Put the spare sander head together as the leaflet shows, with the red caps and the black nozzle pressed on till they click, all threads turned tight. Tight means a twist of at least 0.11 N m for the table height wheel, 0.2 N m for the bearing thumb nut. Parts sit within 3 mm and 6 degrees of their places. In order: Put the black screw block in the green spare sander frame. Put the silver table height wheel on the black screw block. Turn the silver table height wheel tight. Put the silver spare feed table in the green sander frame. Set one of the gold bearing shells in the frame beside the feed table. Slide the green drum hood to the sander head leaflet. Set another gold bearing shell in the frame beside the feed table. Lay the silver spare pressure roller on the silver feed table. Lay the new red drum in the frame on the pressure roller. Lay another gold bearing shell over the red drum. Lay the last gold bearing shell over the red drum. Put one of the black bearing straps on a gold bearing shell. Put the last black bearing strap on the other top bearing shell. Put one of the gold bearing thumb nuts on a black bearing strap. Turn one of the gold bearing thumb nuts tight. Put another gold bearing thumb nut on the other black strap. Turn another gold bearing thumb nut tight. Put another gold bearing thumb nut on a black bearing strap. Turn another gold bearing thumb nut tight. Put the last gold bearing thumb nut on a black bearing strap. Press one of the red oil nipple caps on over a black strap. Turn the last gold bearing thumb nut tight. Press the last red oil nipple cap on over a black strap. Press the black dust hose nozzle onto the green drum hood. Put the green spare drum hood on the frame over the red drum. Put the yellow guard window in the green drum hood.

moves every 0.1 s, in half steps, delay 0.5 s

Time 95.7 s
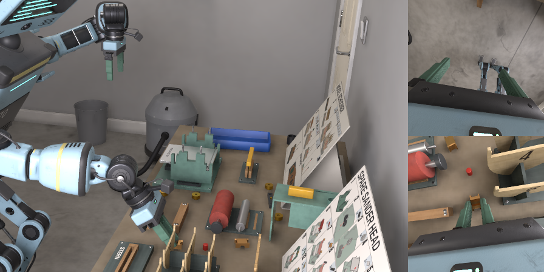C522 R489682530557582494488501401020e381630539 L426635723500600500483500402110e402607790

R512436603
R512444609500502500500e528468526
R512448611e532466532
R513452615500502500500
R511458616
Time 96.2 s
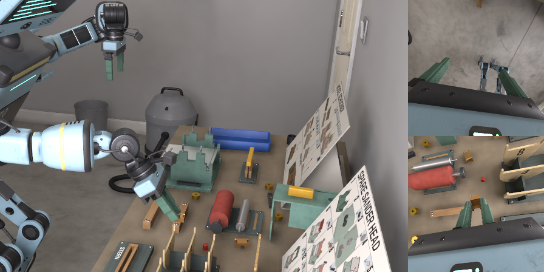C522 R491662546557582493487501401020e383622540 L426635723500600500483500402110e402606790

R513458615500502500500
R513466617e545474561
R513472621500502500500e545474569
R511480620e541480571
R510500612e537490569
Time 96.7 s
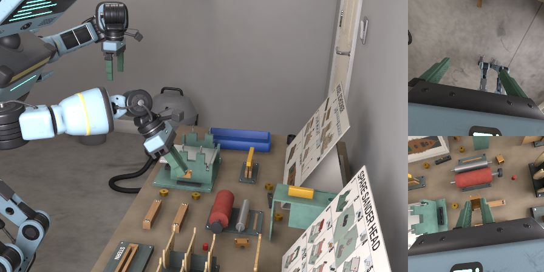C522 R494648577557582492485501401020e392614549 L426635723500600500483500402110e402606790

R509520598
R507538566502502500500
R505542534
R501536512
R500526502
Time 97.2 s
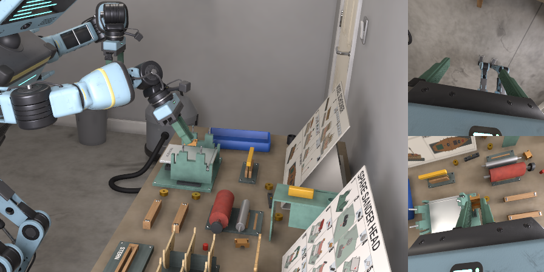C522 R497644606557582491484500401020e403609567 L426635723500600500483500402110e402606790

R500514500
hold
hold
hold
hold
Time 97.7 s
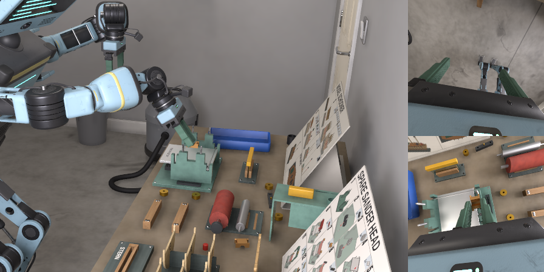C522 R498653615556582491483501402020e406613573 L426635723500600500483500402110e402606790

hold
R500498500
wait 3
R498502498
R498504496
R498508494
R498510494
R498510496
R500510498
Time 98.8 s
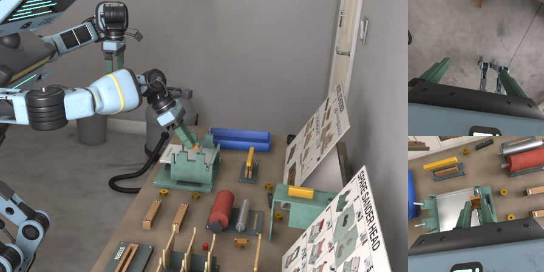C522 R498654615556582491483501402020e406614573 L426635723500600500483500402110e402606790

R500510500
R500510500
R500510500
R500512500
R500510500
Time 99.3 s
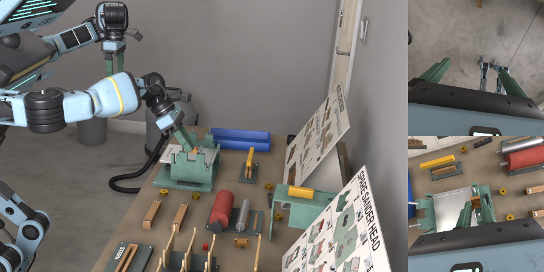C522 R497656614556582491483501402020e406615572 L426635723500600500483500402110e402606790

R500508500
R500510500
R500510500
R500510500
R500508500
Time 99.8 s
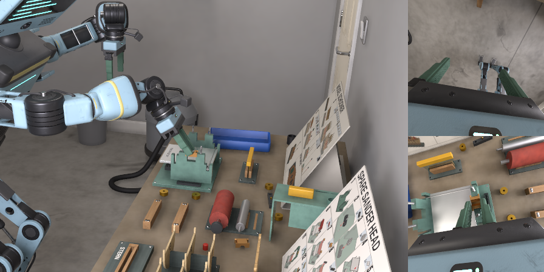C522 R497659614556582491483501402020e406617572 L426635723500600500483500402110e402606790

R500510500
R500510500e500496500
Re500494500
hold
hold
